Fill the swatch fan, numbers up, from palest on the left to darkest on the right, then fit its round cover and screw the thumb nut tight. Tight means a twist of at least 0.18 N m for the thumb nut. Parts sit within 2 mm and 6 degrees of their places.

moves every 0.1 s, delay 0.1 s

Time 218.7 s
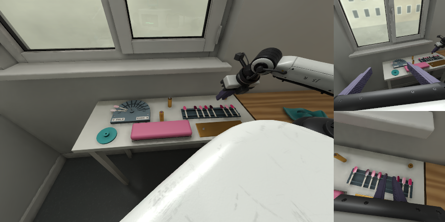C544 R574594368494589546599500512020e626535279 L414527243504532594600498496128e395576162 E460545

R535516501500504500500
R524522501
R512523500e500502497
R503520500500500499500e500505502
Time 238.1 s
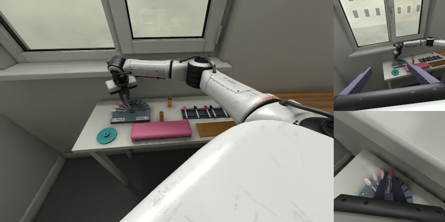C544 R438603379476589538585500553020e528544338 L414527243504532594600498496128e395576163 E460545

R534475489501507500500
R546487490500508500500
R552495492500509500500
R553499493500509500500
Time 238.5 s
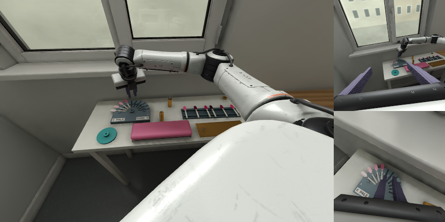C544 R455594374480588542590500544020e541539341 L414527243504532595600498496128e395576163 E460545

R554501493500509500500e546498499
R554501493500509500500e544495497
R554501493500509499500e544498493
R554501493500509499500e542500491
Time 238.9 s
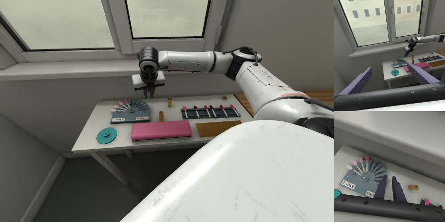C544 R478593371485588546595500531020e561538341 L414526243504532594600498496128e395576163 E460545

R554501493501510500500
R554501493501510500500
R554501493500509499500
R553502493500509499500
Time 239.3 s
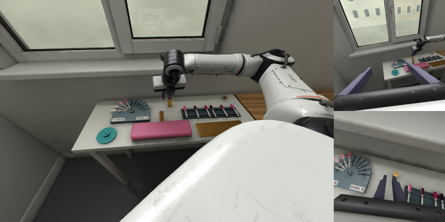C544 R502593368491587549598500518020e580538335 L414526243504532594600498496128e395576163 E460545

R550505493500508500500
R545509494500507500500
R534516495
R523522497500502499500
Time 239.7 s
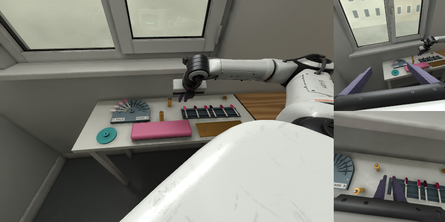C544 R522596365496586550600501507020e598538324 L414526243504532595600498496128e395576163 E460545

R512523499
R503521499
R500515500
R499508500
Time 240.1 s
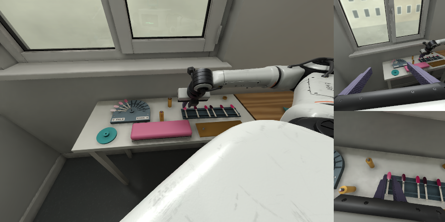C544 R527606365497587550600500506020e603539321 L414526243504532594600498496128e395576163 E460545

R500504500
hold
hold
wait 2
R500505500
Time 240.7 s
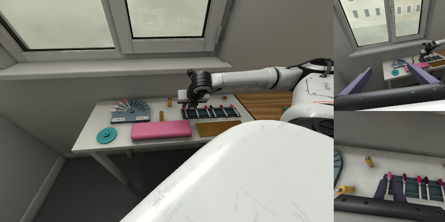C544 R527607365497587550600500506020e603539321 L414526243504532594600498496128e395576163 E460545

R500510500
R500511500
R500509500
R500507500
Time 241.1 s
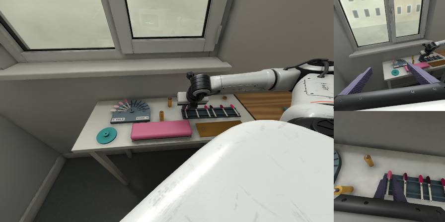C544 R527610365497587550600500506020e602540321 L414526243504533594600498496128e395576163 E460545

R500504500
hold
hold
R500500500500500500480
hold
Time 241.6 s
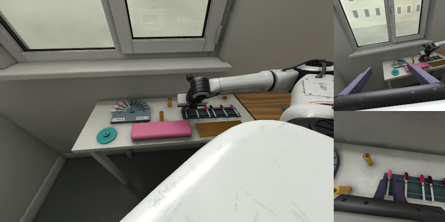C544 R527612365497587550600500506020e602540321 L414526243504532594600498496128e395576163 E460545

hold
hold
hold
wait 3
R500497500
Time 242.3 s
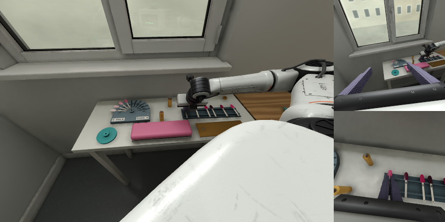C544 R527612365497587550600500506006e602540321 L414526243504532594600498496128e395576163 E460545

R500491500
R500483500
R499475500
R491469502500499500500
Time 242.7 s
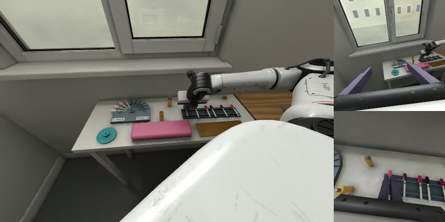C544 R527607365497587550600500506006e602539321 L414526243504532594600498496128e395576163 E460545

R481466504500498500500
R468473506500498500500e473497522
R457484508500497500500e462497528
R451493509500497500500e456499528
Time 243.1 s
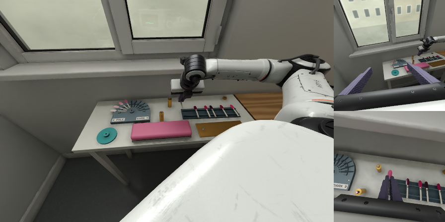C544 R516595367496587550600500509006e596539326 L414527243504532595600498496128e395577163 E460545

R449498509500497500500
R449500509500496500500
R449500509501496501500
R450500509501496501500
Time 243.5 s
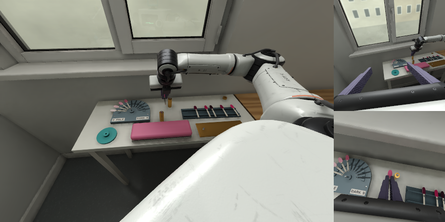C544 R494594371494587549599499514006e576538337 L414527243504533594600498496128e395576163 E460545

R449500509501496501500
R449500509500496501500
R450500509500497500500e455497503
R450500509501497500500
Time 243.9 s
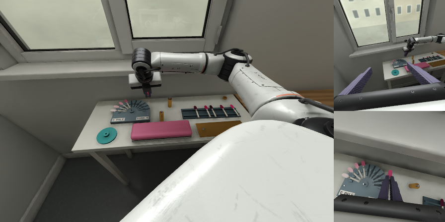C544 R471594374491587548598500519006e555539341 L414527243504533594600498496128e395576163 E460545

R450502510501496501500
R454507511501496501500
R461513512
R473520512
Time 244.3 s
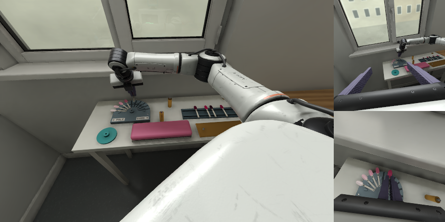C544 R450596379489587548597499524006e535539340 L414527243504533594600498496128e395576163 E460545

R485524511500499501500
R494523509
R499519508
R500513505
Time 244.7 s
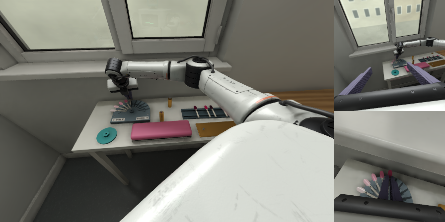C544 R444605383488587548597500524006e526544337 L414527243504533594600498496128e395576163 E460545

R500508503
hold
hold
hold
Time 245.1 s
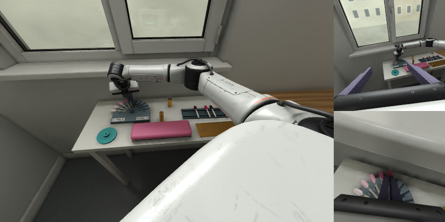C544 R444608384488587548597500525006e526546337 L414527243504532594600498496128e395576163 E460545

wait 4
R500504500
R500508500499499500500
R500508499
R500506500
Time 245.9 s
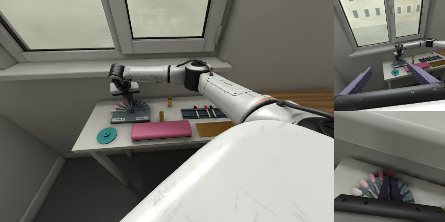C544 R444611384488587547597500525006e526546337 L414527243504532594600498496128e395576163 E460545

R500504500
R500503500500500500514
hold
hold
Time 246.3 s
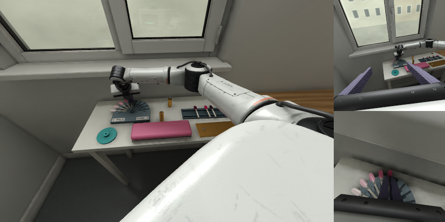C544 R444612384487587547597500525006e526547337 L414527243504532594600498496128e395576163 E460545

hold
hold
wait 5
R500496500
R500490500
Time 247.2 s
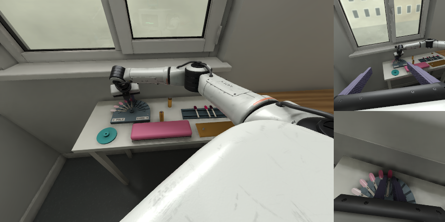C544 R444612384487587547597500525020e526547337 L414527243504532594600498496128e395576163 E460545

R500480500
R502472500
R513467499
R526467497500501500500
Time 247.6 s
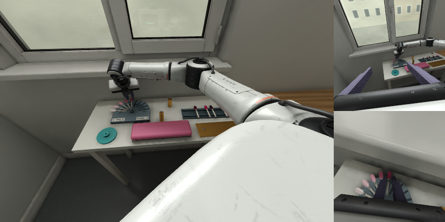C544 R445604384487587547597500525020e527544337 L414527243504532594600498496128e395576163 E460545

R540477496500502500500
R549489496500502500500
R553496495500502500500
R555500494500502499500
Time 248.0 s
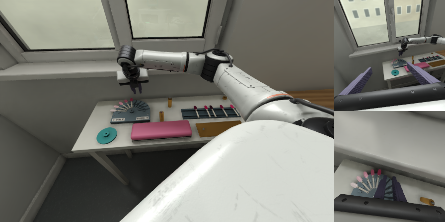C544 R461594382488587548597501523020e544540341 L414527243504532595600498496128e395576163 E460545

R555501494500502499500e552498496
R555501495500503499500e551495493
R555501495
R554501494499502500500
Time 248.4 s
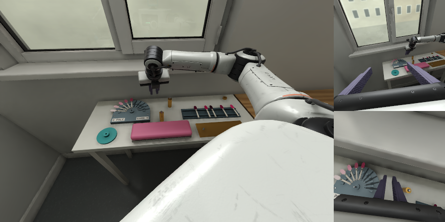C544 R485593380490586550598500520020e567538339 L414526243504532594600498496128e395576163 E460545

R554501494499503500500
R554501495
R554501495500502499500
R555501495500503499500
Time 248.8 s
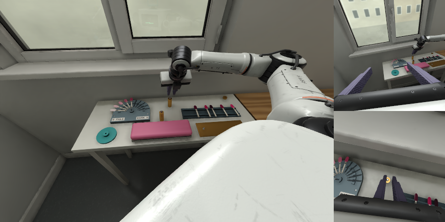C544 R509593378491586549598501517020e589538331 L414526243504532594600498496128e394575162 E460545

R554500494
R554500494500502500500
R554500495500503500500
R554500495
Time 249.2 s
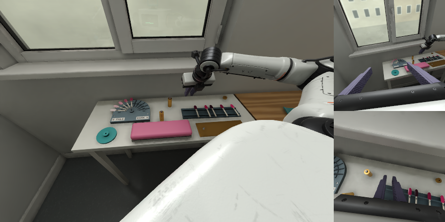C544 R533593375493586550599500514020e608537315 L414526243504532594600498496128e394575162 E460545

R554500495500502499500
R554501494500503500500
R554501494500503500500e520498453
R554500495e516501454
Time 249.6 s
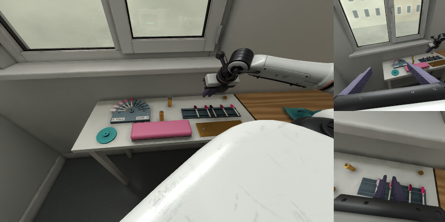C544 R557593373494586551599500511020e621534294 L414526243504532594600498496128e394575162 E460545

R554500495500502500500
R554501494500503499500
R552504494
R547508495500501500500
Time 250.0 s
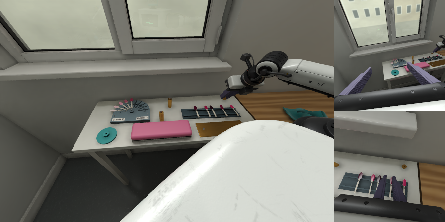C544 R581594371496586551600500507020e627535275 L414527243504532594600498496128e395576163 E460545

R537515497500501500500e502505478
R526521498
R513523499
R504521499
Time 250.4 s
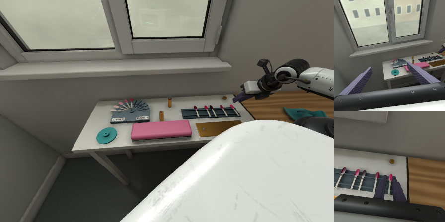C544 R597600369497586551600500506020e628536265 L414526243504532594600498496128e395576163 E460545

R500515500
R500509500
R500504500
R500501500
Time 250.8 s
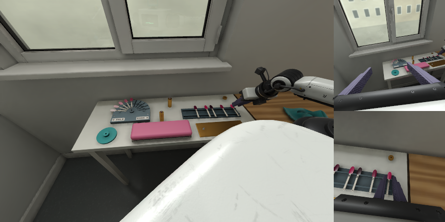C544 R599607369497586551600500506020e628536265 L414526243504532594600498496128e395576163 E460545

hold
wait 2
R500505500
R500510499
R500511499
